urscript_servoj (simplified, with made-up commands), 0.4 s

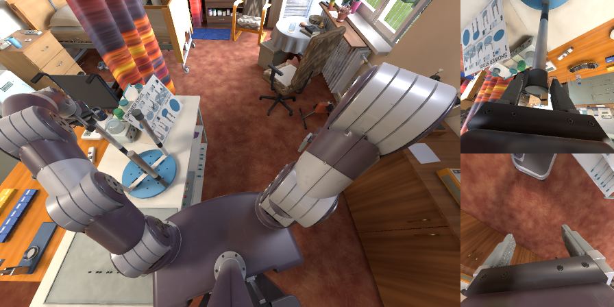R joints 58 -10 29 117 -1 45 0, 203 -418 392, -1 0 -100, 85 53 -1, 94. L joints 26 41 10 64 1 32 -1, 632 461 412, 50 23 -84, -42 91 0, 55. Torso joints 867. Base. Camera 7 -18 926, 48 -14 -87, -27 -96 0
right: servoj([1.0140, -0.1685, 0.5004, 2.0388, -0.0088, 0.7772, 0.0018])
right: rq_move(0)
left: servoj([0.4469, 0.7128, 0.1827, 1.1130, 0.0095, 0.5506, -0.0190])
left: rq_move(105)
set_torso([0.867])
set_base([0.000, 0.000, 0.0000])

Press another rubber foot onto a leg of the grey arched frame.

right: servoj([1.0137, -0.1677, 0.5005, 2.0384, -0.0089, 0.7770, 0.0022])
left: servoj([0.4463, 0.7123, 0.1737, 1.1051, 0.0079, 0.5686, -0.0170])
set_base([0.000, 0.000, -0.0002])
